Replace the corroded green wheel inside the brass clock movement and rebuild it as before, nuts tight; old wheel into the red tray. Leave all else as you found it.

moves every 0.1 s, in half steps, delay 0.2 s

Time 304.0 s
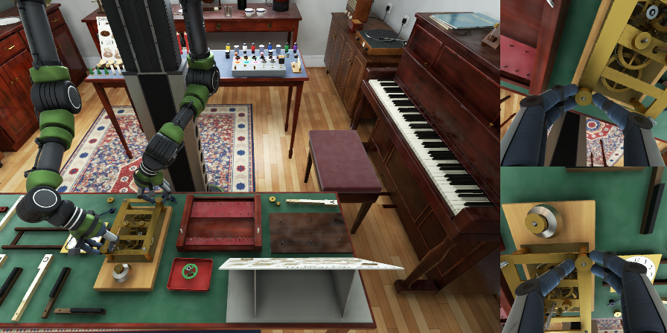C546 R388684351499600499401499487021t500479645i512517647m488517646e354603431 L419684398502600501407502463020t500521645i512483646m488484647e458614484

Rt500501500i500496499m500499500 L496498499496438502500m500501500
R502500501500524500500t500505498i500494497m500496498 L497500500496472502500i500504500
R503500500500564500500t500509497i500491497m500494497 Lt500499500i500501500m500502499
R503500500500596500500i500491497m500493497 L499500502499522502500t500496499i500503499m500505499
R502500501500610500500 L498500503500560500500t500492498i500506498m500508498
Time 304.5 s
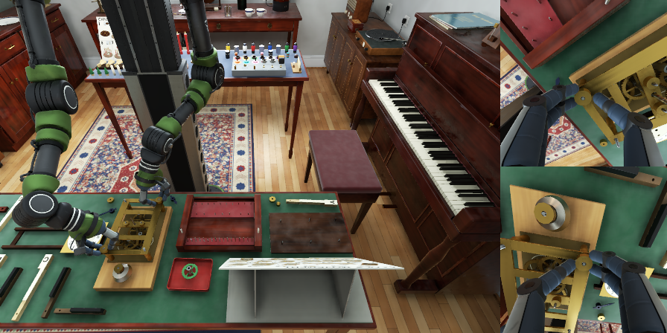C546 R388684351500600499404500474018t500480645i512517647m488515647e355600427 L419683398500600500438501422022t500523645i512485647m488484647e462613490

R500500500498614499500 L499500502500594500500t500491497i500508497m500510497
R500500500498618499500t500506498m500494498 L497502500500616500500m500508497
R498500499498622499500t500504498i500494498m500495498 L497500500499626502500t500492497i500507497m500508497
R500500500498622499500t500506498 L497500500500630503500
R501500498497610498500t500505499i500497499m500496499 L497500500500630503500
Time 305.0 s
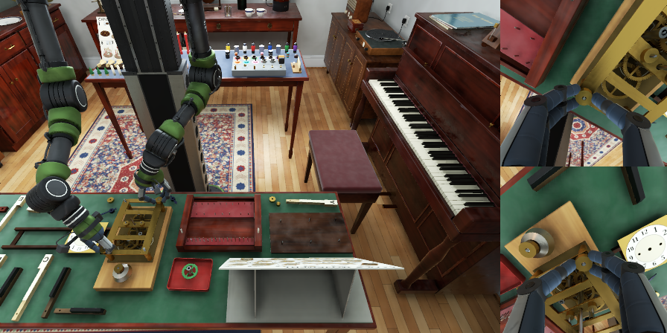C546 R388684351499600501414499550017t500481645i512515646m488514646e354607440 L419684398501600500409501459015t500519644i512487646m488487646e460613487

R503498500497576498500t500501500i500501500m500498500 L498500503500632503500
Rt500499500i500503501m500501500 L498500503500634503500
Rt500497500i500504500m500501499 L498500503502636501500
Rt500497500i500503500m500501499 L499500504500626500500t500495498i500505498m500506498
Rt500498500 L499500504501588498500t500499500i500502500m500502500
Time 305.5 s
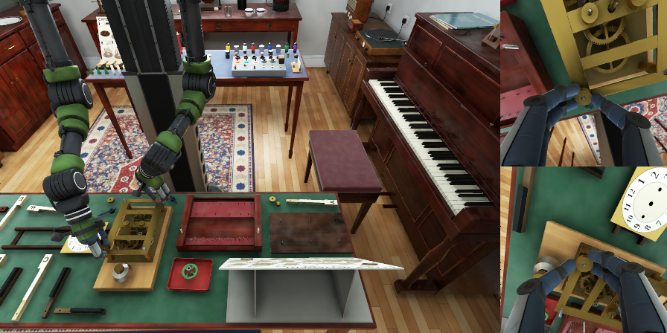C546 R387683350500600500455500589018t500480645i512515646m488517647e355609447 L419684398500600499412500547015t500519644i512486646m488487646e456614474

R500502503t500501500i500501500 Lt500501500i500499500m500499500
Lt500503500i500498500m500498500
L499502502500506500500t500503500i500498499m500498499
L499502502500502500500
Lt500499500
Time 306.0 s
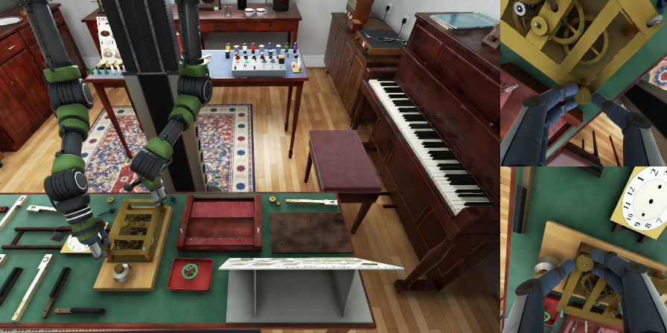C546 R388683350500600500456500590021t500479645i512518646m488518646e355609447 L419683399500600500443500582019t500520644i512483647m488484647e453614466

Lt500497500
Li500501500
R500490503 L500490500
R500474503 L500474500
R500464503 L499464502
R500464503i500501500m500501500 L500464503t500499500
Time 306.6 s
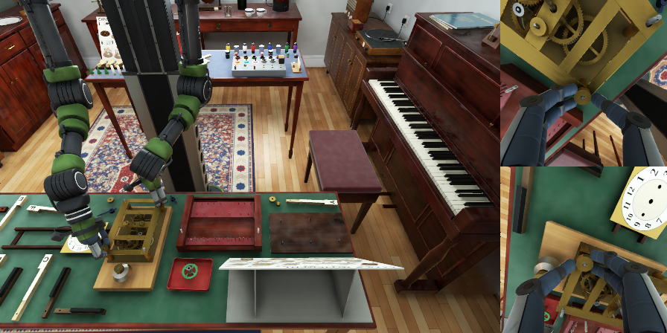C546 R388683350500600500456500590021t500480645i512518646m488518646e355609447 L419683399500600500444500583019t500519644i512483646m488483646e453614466

R497472508500494500500t500498500i500504500m500504500 L509474502500494500500t500503500i500495500m500495500
R493484520500484500500t500497500 L518486499496488502500t500504501
R486494532500472500500 L538496503497476500500m500495500
R482500544500460500500m500502500 L559498511500464500500
R479500552500454500500 L574500517503456500500
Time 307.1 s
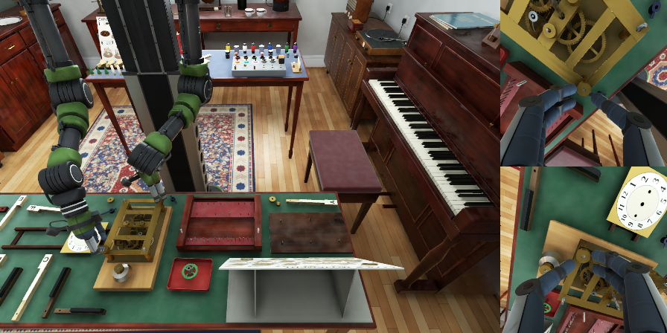C546 R387677351500600500453500588025t500478645i512521646m488520646e354610449 L420677398499600499442500581023t500521644i512480646m488480646e454614467

R480500555500450500500 L580500519503452500500t500501500
R479502556500448500500 L580502516501450498500
R480502555500448500500t500500501 L581502515501450498500
R478502553500448500500 L581502515500450500500
R478502553500448500500 L581502512498450499500
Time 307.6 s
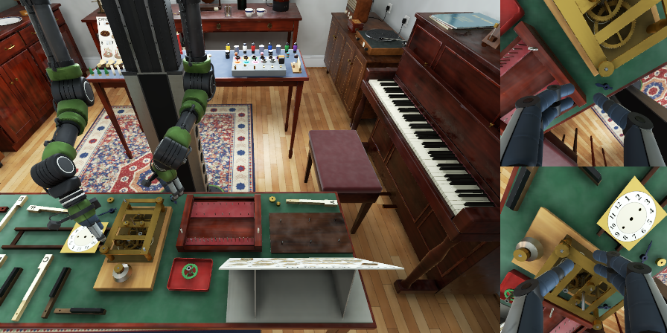C546 R383677361500600500429500570028t500477645i512522646m488522646e350612457 L433677401499600500421500562028t500523645i512478646m488478646e456614475

R477502555500448500500 L581502515498450499500
R479502556500448500500 L581502512500450497500
R479502556500448500500 L581502515501450498500
R479502556501448498500 L581502512501450498500
R477502555501448498500 L581502515500450500500
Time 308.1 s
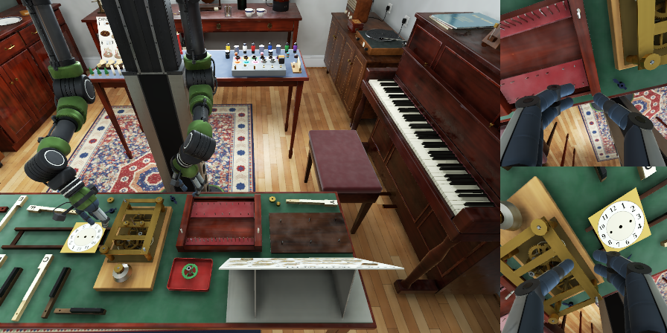C546 R379677370500600499410500544028t500477646i512522646m488522646e348613464 L448677403499600500406499534028t500523645i512478646m488478646e455614483

R478502553500448500500 L581502515498450499500
R477502555502450501500 L581502515498450499500
R480502555502450501500 L581502515500452497500
R479502556502448501500 L581502512501450498500
R479502556500448500500 L581502512501450498500
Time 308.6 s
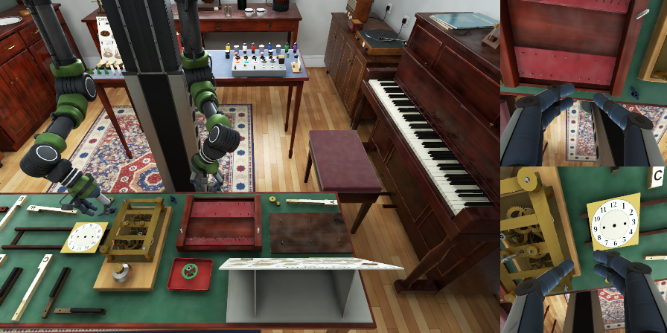C546 R374677382500600499400500506028t500477646i512522646m488522646e346614469 L465677406499600500400499497028t500523645i512478646m488478646e452613487

R477502555500448500500 L581502512501450498500
R477502555500448500500 L582502513498450499500
R477502555502448501500 L581502515498450499500
R477502555502450501500 L581502515498450499500
R479502556500450500500 L581502515501450498500
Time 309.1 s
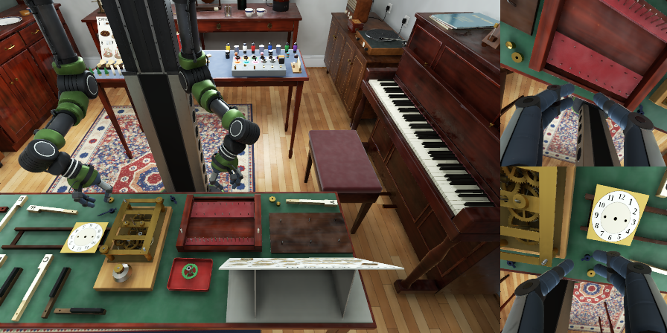C546 R370677393500600499404500471028t500477646i512522646m488522646e346614474 L482677408500600500407500463028t500523645i512478646m488478646e450613486

R480502555494450498500 L581502515501450498500
R481502553487452498500 L582502513501450498500
R481502553481454499500 L579502514501452498500
R479508552480454500500 L581502512501452498500
R478518553484452501500 L579502514498450499500
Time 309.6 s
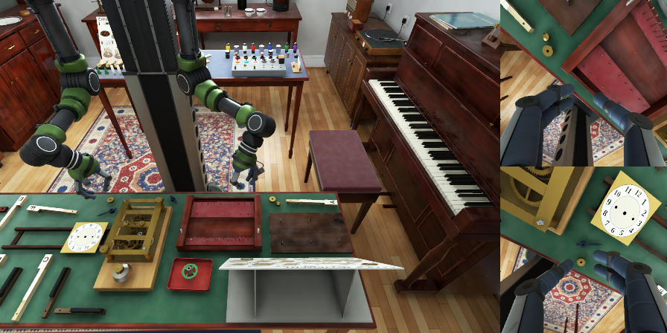C546 R365677403501600497420499440028t500477646i512522646m488522646e345614481 L498677411500600500425500433028t500523645i512478646m488478646e450614482

R479548552495454504500 L581508515498450499500
R482584544505460506500 L582518513498450499500
R486606532515470506500 L573546512501456498500
R491606518520480507500 L558584508501464498500
R497582508518490506500 L540604507501474498500
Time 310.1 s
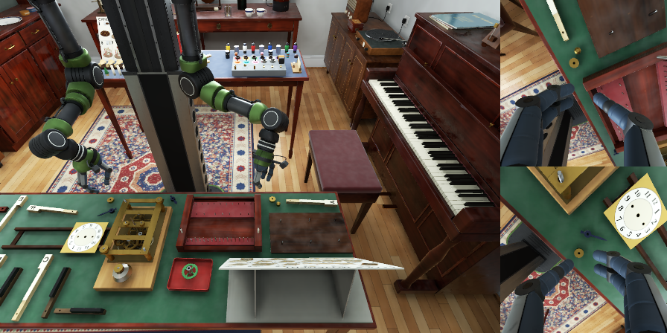C546 R361683413503599489443493418028t500477646i512522646m488522646e345613490 L514678413500600499452499412028t500523645i512478646m488478646e453614479

R499552504512496504500 L521606505
R499526502 L511580505
L502550504
L500524503
hold
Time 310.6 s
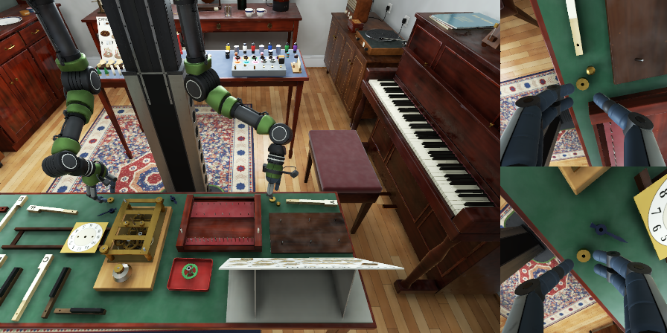C546 R361698415500600500450500413028t500477646i512522646m488522646e345614482 L522695414500600500468500405028t500523645i512478646m488478646e458614475

hold
hold
hold
hold
hold
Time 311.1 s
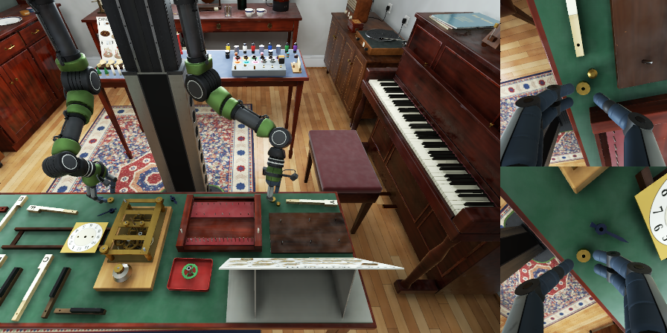C546 R360698415500600500450500413028t500477646i512522646m488522646e345614481 L523698415500600500469500405028t500523645i512478646m488478646e459614474

R499516504 L500514503
R499530504t500505500i500496500m500497500 L502528501t500496500i500503500m500503500
R499542504t500506500i500495500m500496500 L500540500500502500500i500504500m500504500
R500544503t500506500m500496500 L500544500500504500500t500496500m500504500
R502534501t500506500i500495500m500496500 L500534500t500496500i500504500m500504500
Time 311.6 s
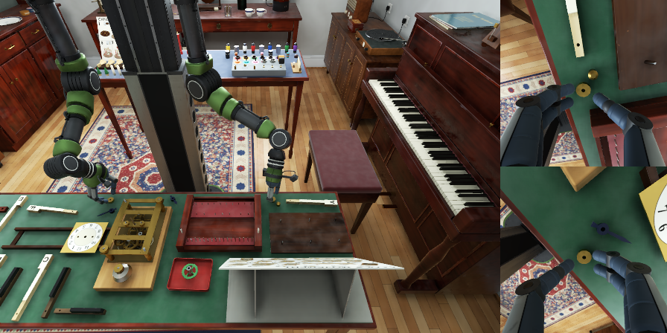C546 R360701416500600500450500413025t500479646i512521646m488521646e345614481 L523700415500600500469500405025t500522645i512479646m488479646e460614474

R500520500t500506500i500495500m500496500 Lt500496500i500504500m500504500
Rt500501499i500501500m500499500 L499508502500502500500t500496500i500504500m500504500
Rt500504498i500498499m500498499 Lt500501500i500501500m500499500
Rt500507497i500495498m500496498 Lt500497499m500502500
Rt500509497i500493498m500494498 L499504502t500494497i500503498m500504498
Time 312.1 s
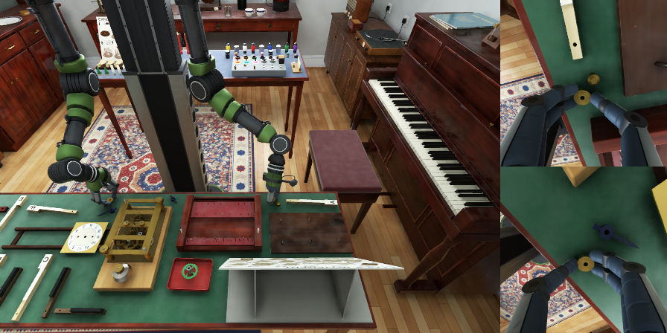C546 R361705416500600500450500413017t500484646i512517647m488518647e345614479 L523705414500600500467500406017t500518646i512484646m488483647e462614472

Li500503499
Rt500508497m500494498 Lt500494498i500504499
Lt500495499m500504499
hold
R499500502 L500498503
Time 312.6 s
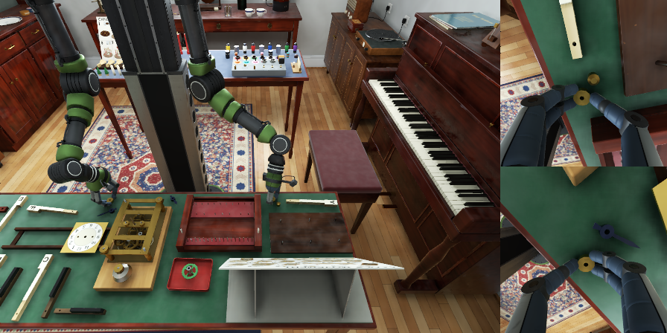C546 R360705416500600500450500413015t500485645i512517646m488518646e345614479 L523705414500600500466500406016t500517645i512484646m488483646e462614472

R499494502 L499494502
R499488502 L499488502
R499484502 L499482502
R502468501 L499468502
R503446500498500499500 L500446503
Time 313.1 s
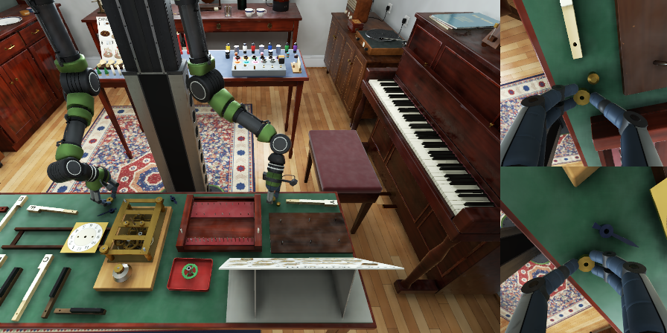C546 R360704416500600500450500413015t500485645i512517647m488518646e345614479 L523704414500600500466500406016t500517645i512484646m488483646e462614473

R513418492492502497500 L497418500
R528394486485506494500 L494390498
R548384476482510494500 L475382487
R568390461488514493500 L449390472500502500500i500505498m500506498
R588406448495518494500 L419414455t500494498i500506498
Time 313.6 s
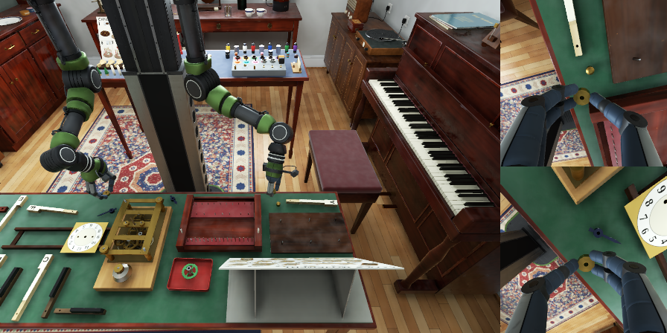C546 R363690414502600495449496414015t500485645i512517647m488518646e345614484 L522690414500600500466500406016t500517645i512484646m488483646e458614475

R603426437504520495500 L398442440t500493498m500507498
R605444435508520499500 L384466432499504502500t500493497
R595462441515518503500 L377484427
R572478456516514505500 L376492429499504502500
R545488476 L375494428499504502500
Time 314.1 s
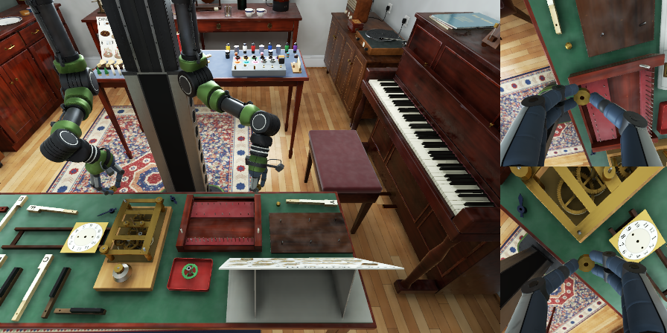C546 R381673403503600493438496421015t500485645i512517647m488518646e345614478 L505675404501600501465501406015t500516645i512484646m488483646e451614481

R522496491 L373494429
R507500498503502500500 L373494429497504500500
L373494429
Ri500493497 L373496426497504500500
R499502502 L373496426499504502500
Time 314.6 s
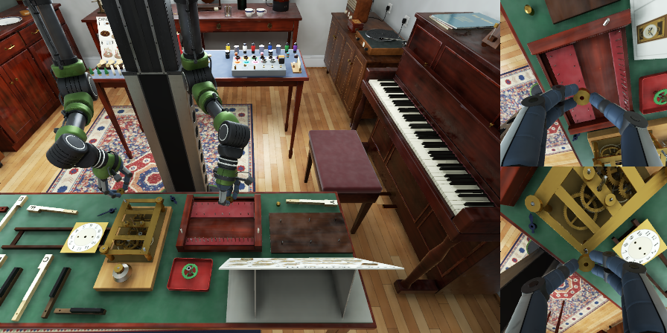C546 R389671399500600500435500424015t500485645i512517647m488518646e349614467 L481674389501600501463501407015t500516645i512484646m488483646e452614484

L374496425
L375496428499504502500
L375494428
L373494429499504502500
L375494428
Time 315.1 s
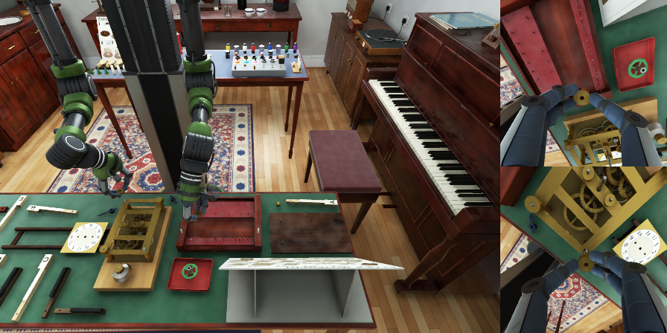C546 R389671399500600500434500424015t500485645i512516646m488518646e349614467 L456673373501600501460501408015t500516645i512484646m488483646e456614477

L375494428499504502500
L375494428
L383494433499504502500
L397494441
L422496458
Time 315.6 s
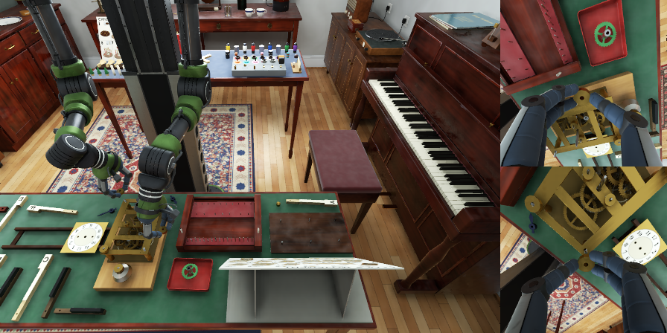C546 R389671399500600500434500424015t500485645i512516646m488518646e349614467 L431672358501600500458501409015t500516645i512484646m488483646e454613461

L453498476
L478500489
L492500497
hold
hold
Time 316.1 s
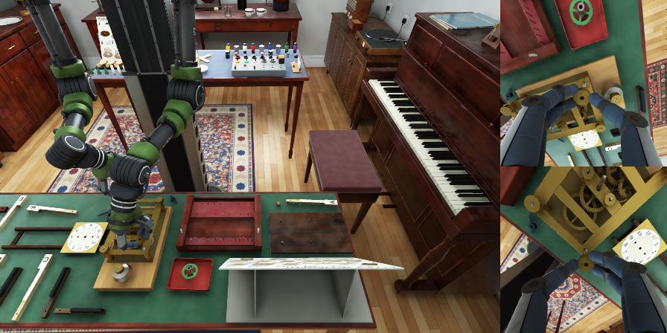C546 R389671399501600500434500424015t500485645i512516646m488518646e349614467 L419671351500600500457500410015t500516645i512484646m488483646e449610450

hold
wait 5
L503502502
hold
hold
L500500503
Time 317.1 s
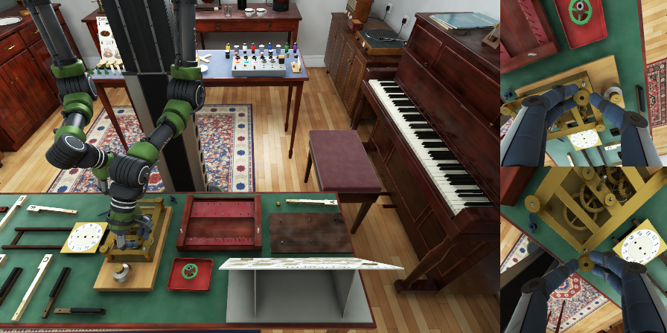C546 R389671399501600500434500424015t500485645i512516646m488518646e349614467 L419671351500600500457500410015t500516645i512484646m488483646e449610450

hold
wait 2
R499518502 L497518500
R496536502 L495536496
R496550502 L495550496t500494499i500507498m500507498
R499554502 L497554498
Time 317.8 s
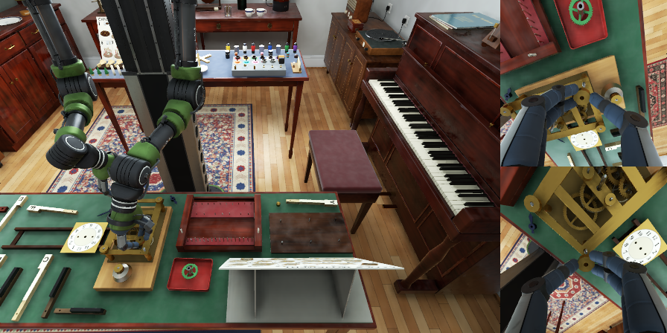C546 R389672399501600500434500424015t500485645i512516646m488518646e349614467 L419672351500600500457500410015t500516645i512484646m488483646e449610450

R499550502 L499550502
R500542503 L500542503t500494498i500505498m500506498
R500528503 L500528503t500495499i500503499m500504499
hold
Lt500495498
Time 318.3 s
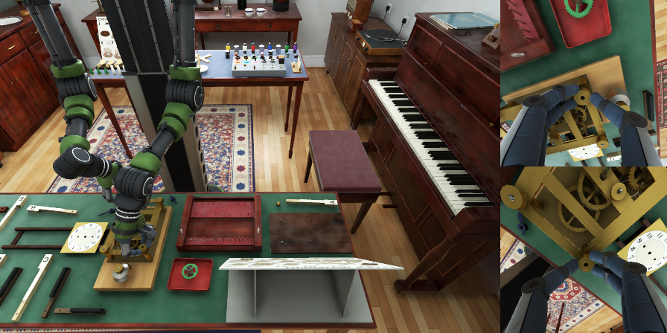C546 R388682399500600500435501424015t500485645i512516646m488518646e349614466 L418682350500600500457500410015t500517646i512485646m488484646e448610448

Rt500507498m500493498 Lm500505498
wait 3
R497500500500502500500 L500502503500502500500
R497500500500508500500t500508497i500493498 L499502504500508500500i500505498
R497500498500536500500m500493498 L499502504500540500500
R498500499499568502500 L499502504500576500500
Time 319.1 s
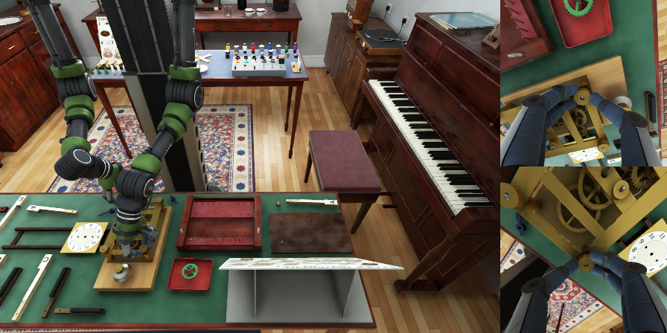C546 R388683399501600500434500425015t500485645i512516646m488517646e349614466 L418683350500600500457500410016t500517645i512484646m488484646e448609448

R498502499499596502500 L499502504500610500500t500494498i500504499
R498502499500616500500 L498502503500630500500
R498502499498626499500 L498500503499642502500t500491498
R498500499498632499500 L498502503499648502500t500490497i500505498m500505498
R497500500498632499500 L499502504500650503500
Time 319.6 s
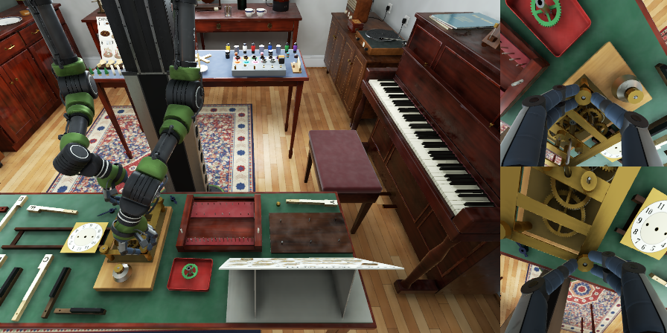C546 R388683398499600500408499460015t500484646i512515646m488516646e347614473 L418683351501600500419501441016t500518645i512486646m488485646e449608443

R497500500498632499500 L499502504500650503500
R497500500498630499500 L499500504502646501500
R499500502498624499500 L501500506502640501500
R500500500497606498500 L501500506503620500500
R500500500497570498500 L501500506503578500500
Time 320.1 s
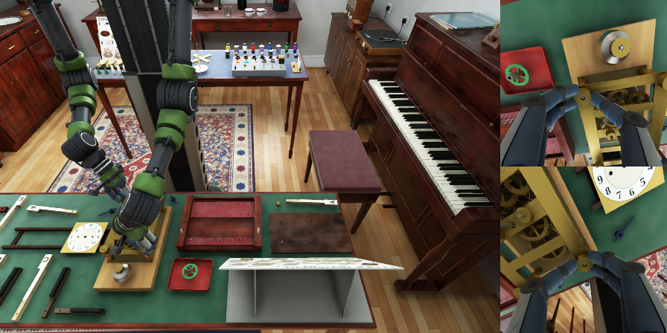C546 R388683398499600501412498547015t500483646i512514646m488516646e342614485 L418683351500600498407501538015t500517645i512485646m488485646e448599425

R500502503496522499500t500506498i500498499m500497499 L499500504503526500500t500495498i500503499m500503499
R500502503497468500500t500501500i500499500m500499500 L500500503503466500500t500499500i500501500m500501500
R500502503499424502500t500498500i500501500m500501500 L500502500501422498500t500502500i500499500m500499500
R500502503500392500500t500497500i500502500m500502500 L500502500500388500500t500503500i500498500m500499500
R502502504500372500500t500497500i500504500m500504500 L499502502500370500500t500503500i500497500m500498500
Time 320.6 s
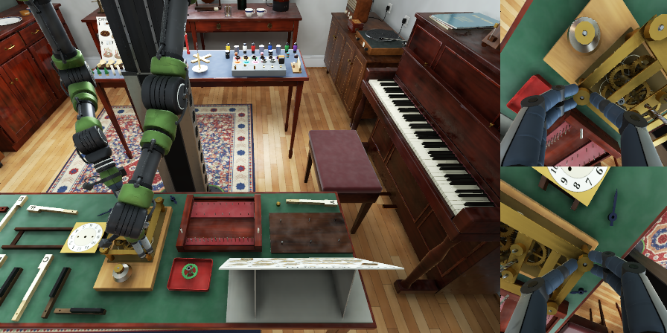C546 R388683398500600500437500577016t500483646i512515646m488516646e339613488 L418683351500600500434500575016t500517645i512484646m488483646e445591415

R503500502500360497500i500503500 L499500502499358502500t500502500
R503500502500356497500m500501500 L499500502499352502500
R503498500500354497500t500500499 L499500502498350503500
R503500500500354497500t500499499i500501500 L499500502498352503500t500501500i500499500m500499500
R502500501501360498500m500501500 L500498500496358502500
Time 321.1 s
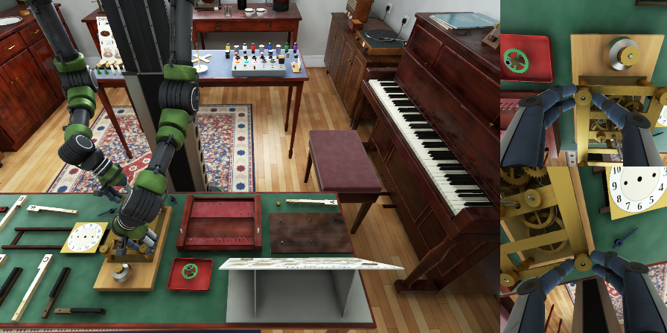C546 R388683399499600500400499505024t500478646i512519646m488520646e344614481 L418683351502600500400502499022t500521645i512481646m488481646e449603433

R500500503501368498500i500501500 L498498499497366500500m500499500
R500500503503392500500t500505500i500496500m500496500 L497498498496388502500i500504500m500504500
R500500503503430500500t500504500m500496500 L496500499496428502500
Rt500504500
Rt500500501i500496500m500499500 Li500501500m500504500
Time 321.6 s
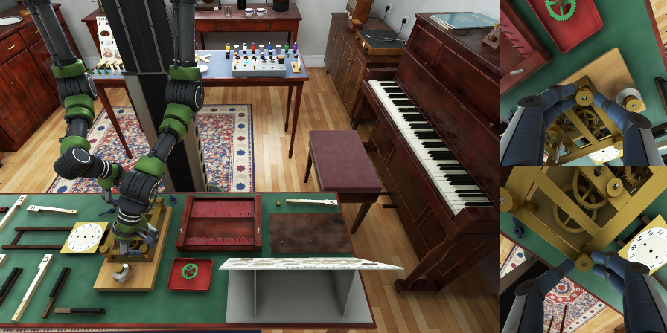C546 R388683399500600499436499423024t500478645i512519646m488520646e349614466 L419683351501600501443502418024t500522646i512481646m488481646e449609447

R500502503500514500500t500502499i500499500 L499500502500514500500t500499500m500501500
R502502501500552500500t500506498i500497499m500497499 L499502502500554500500t500496499i500502499m500502499
R502502501500588500500t500510496i500495498m500494498 L499502502500590500500t500492497i500505498m500505498
R500502500500616500500i500494498m500493498 L499502502500618500500t500491497i500507498m500506498
R500500500500632500500i500494498m500492498 L499500502499636502500t500494498i500505499m500504499
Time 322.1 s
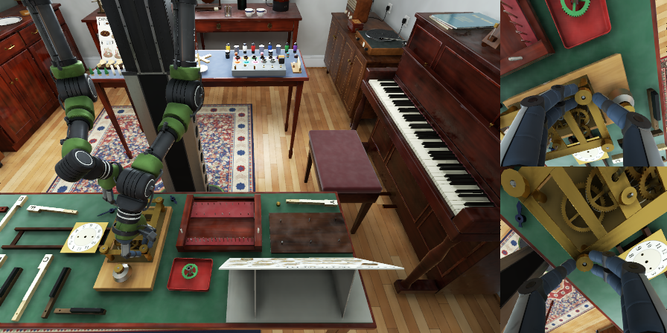C546 R388683399500600500442500419018t500482645i512516646m488518646e349613465 L418683351501600500449501414020t500521645i512483646m488485646e449609447

R500500500500640500500t500508497m500493498 L499498502500644503500t500493498m500504499
R500500500498644499500 L498498503500648503500i500504499
R500500500498646499500m500494498 L498500503500650503500
R500500500497644498500 L498500503500648503500t500492497i500506498m500505498
R499500502497638498500 L499498504500640503500
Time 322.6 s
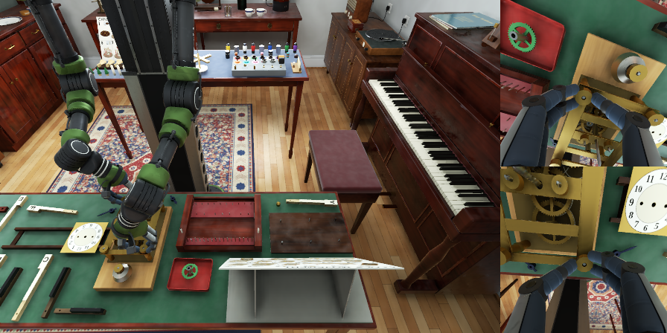C546 R388683398499600501400499492015t500483645i512514646m488516646e345614478 L418683351502600500401502486016t500519645i512485646m488487646e449605436

R499500502497628498500 L499498504502632501500
R500500500497600498500 L499498504503604502500
R500500500496562499500 L499498504502564501500
R500500500497510500500t500504499i500498499m500497499 L498498503502510501500t500496499i500503499m500503499
R500500503497458500500t500499500i500499500m500499500 L498500503500456500500t500501500i500501500m500501500
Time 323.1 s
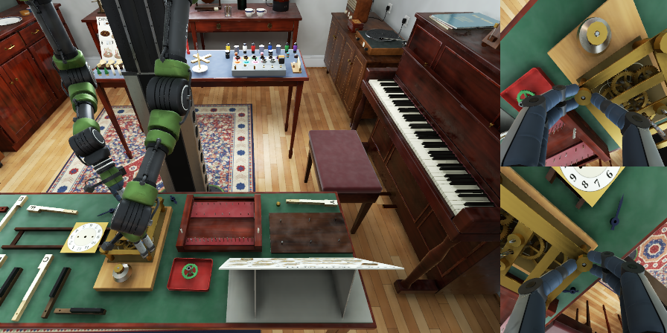C546 R388683398500600501433499574015t500482645i512514646m488515646e340613488 L418683351500600499430501571015t500518644i512485646m488486646e445592416

R500500503497416500500t500498500i500501500m500501500 L499500502500414500500t500502500i500499500m500499500
R500500503498386499500t500497500i500502500m500503500 L499500502500382500500t500503500i500498500m500499500
R502500501498370499500 L499500502500364500500
R504500501500360497500i500502500m500502500 L499500502499354502500
R504500501500356497500 L497500500498350503500
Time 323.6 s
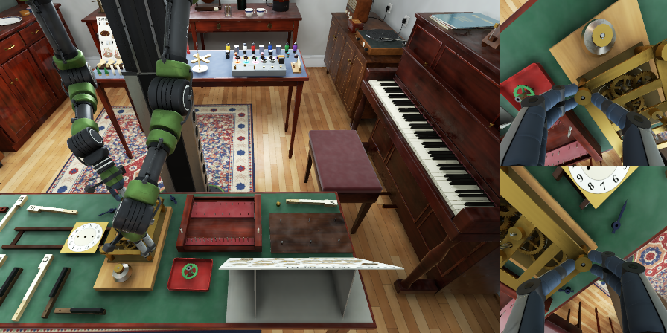C546 R387683398499600500417499555020t500479645i512515646m488517646e341613487 L418683351501600500415501552019t500520644i512483646m488484646e447596421

R503500500500354497500 L499500502498350503500m500500499
R502500501501354498500t500501500i500502500m500501500 L497500500498352503500
R500500503501362498500i500503500 L498498499496358502500i500498500m500497500
R500500503503370500500t500499500i500500501m500500501 L498498499496366502500t500503501i500500501m500499501
R500500503502398501500t500504500i500496500m500496500 L498498499496396502500i500504500m500503501
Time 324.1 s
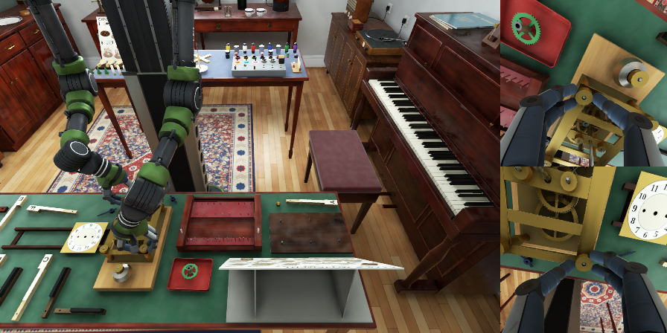C546 R388683398500600499407499462022t500479645i512518646m488519646e346614474 L418683351502600501410502455021t500521644i512482646m488484646e449607441

R500500503502436501500 L497498500496436502500
Ri500495500m500495500 L497500500i500506500m500505500
R499502502500492500500t500499500i500499500m500499500 Lt500499500i500501500m500501500
R500502500500522500500t500503499i500496499m500497499 L499502502500522500500t500496499i500503499m500503499
R500502500500560500500t500507497i500494497m500494497 L497502500500562500500t500493498i500505498m500505498
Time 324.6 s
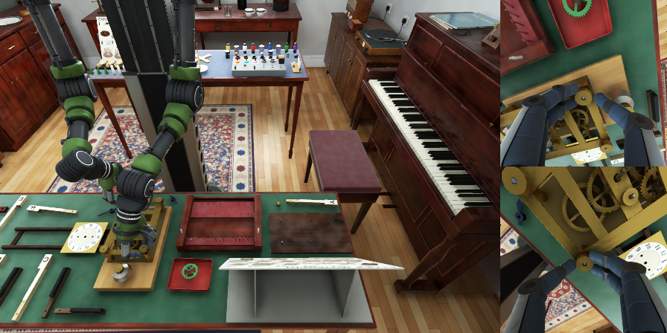C546 R388683399500600500448500414019t500481645i512517647m488517647e350613464 L419683351500600500456500410022t500524645i512484647m488484647e448609448

R502502501500596500500t500509496i500493497m500493497 L499502502500598500500t500491497i500507497m500507497
R502502501500620500500t500509497m500492498 L499500502499624502500
R502500501498634499500m500493498 L497500500499638502500i500506498
R500500500500642497500 L497498500500646503500t500496499i500504498m500503499
R500500500500644497500 L496498502500648503500i500504499
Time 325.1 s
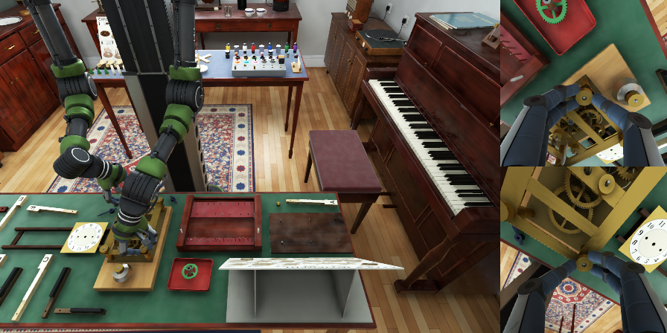C546 R388683398499600500418499442016t500482644i512514646m488516646e348614470 L419683351502600501423502436016t500520644i512486646m488488646e449608444

R500500500500644497500 L496498502500648503500
R500500500498642499500 L498500503500646503500i500505498
R500500500498634499500 L498498503500638503500t500496499i500507498m500504499
R500500500496624499500i500495499 L498498503502630501500
R500500500496592499500t500503499i500498499m500497499 L496498505502598501500t500498499i500503499m500502499
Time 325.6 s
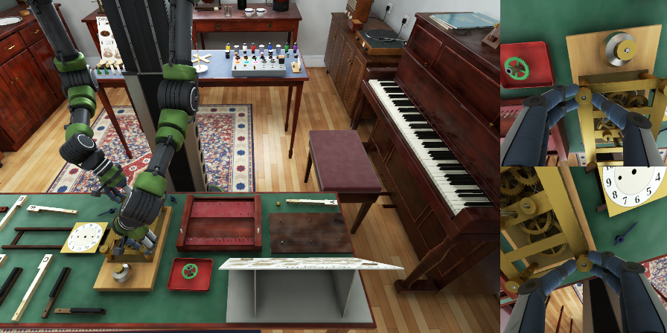C546 R388683398499600501407498536016t500482645i512514646m488516646e343614484 L419683351501600499405501530016t500519644i512485646m488487646e448600427

R500500500497554498500t500499500i500501500m500501500 Lt500501500i500499500m500499500
R500500500497524498500t500498500i500502500m500502500 Lt500502500i500498500m500499500
R502500501t500497500i500503500m500502500 Lt500503500m500499499
Ri500502500 Lt500501500
Rt500500499 L500502500t500498500m500501499
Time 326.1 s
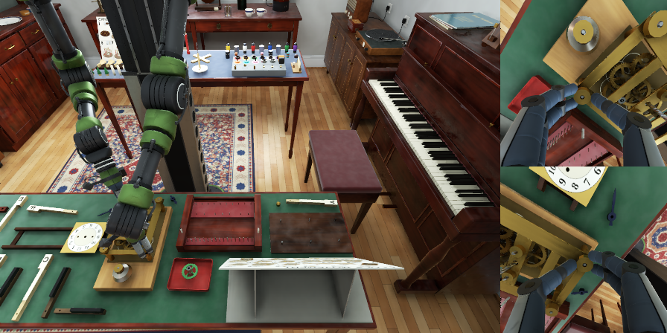C546 R388683398500600500442500581019t500481645i512516646m488518647e339613488 L418683351499600500439500579019t500520644i512482647m488484647e444590414

Rt500501500 Lm500502499
Li500503499m500503499
R500502503500496500500 L501502498498496499500
R502502504500486500500 L500502497500486500500m500503499
R502502504500470500500 L500502497500468500500i500503498m500503499
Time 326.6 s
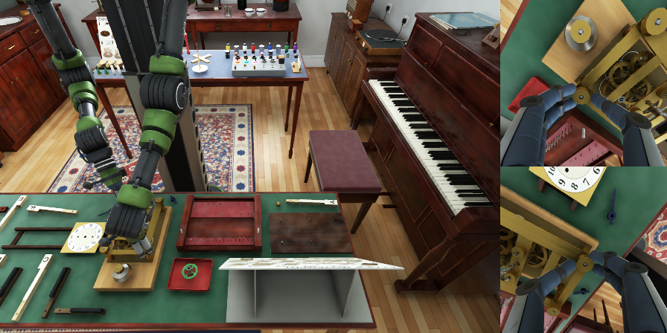C546 R388683398500600500443500582021t500480644i512518646m488519647e339613489 L418683351499600500440500580020t500519644i512481647m488483646e444589413

R500502503500442500500 L500502497500440500500m500503499
R500502503500414500500 L500502500500412500500i500503499
R500502503500388500500 L500500500500386500500
R500500503500370500500 L499500502500368500500t500499500m500503500
R502500501498360499500 L499500502500358500500t500498500
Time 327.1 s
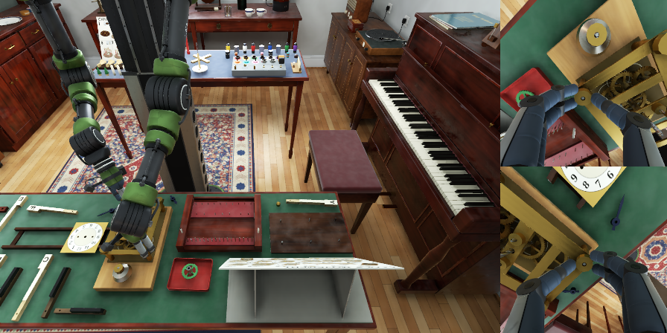C546 R388683398499600500423499564021t500480645i512518646m488519647e340613488 L418683351500600500421500561018t500519644i512484645m488484646e446594418

R503500500500356497500 L499500502499352502500i500500501
R502500501500354497500 L499502502499350502500m500503499
R502500501501356498500 L499502502499352502500t500497499i500499501
R500500503501364498500 L499500502496360502500m500503499
R500500503503374500500t500501501i500499501m500497500 L500500500496370502500t500500501i500501500m500502500
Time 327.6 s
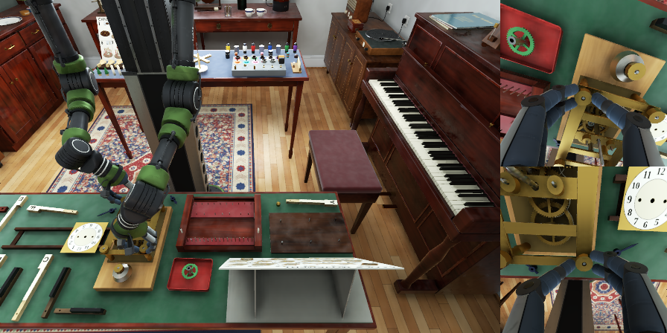C546 R388683399499600499403499477022t500480645i512518646m488519647e346614476 L418683350501600501405502470018t500520645i512484646m488485646e449606438

R500500503503406500500t500503501i500496501m500495500 L498500499496404502500t500498500i500504499
Rt500499501m500495500 Lt500494499i500506498m500505499
Ri500497500m500494500 Lt500494498m500505498
R500502503500496500500t500504499i500496498m500498499 L497500500499496502500t500494498m500507497
R500502503500530500500t500508497i500494497m500495497 L499500502500530500500t500494498i500505498m500508497
